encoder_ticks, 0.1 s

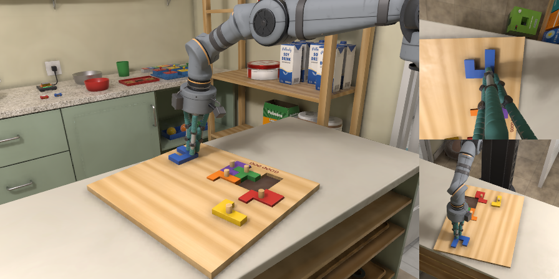R joints -6 -4 85 31 -16 61 -59, 782 111 47, 20 4 -98, 77 -62 13, 14. Torso joints 841. Camera 19 576 433, 76 -53 -37, -58 -81 -4
1984,2004,3018,2399,1864,2741,1381,14,841

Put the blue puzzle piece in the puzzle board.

1986,2002,3012,2412,1865,2734,1387,0,841
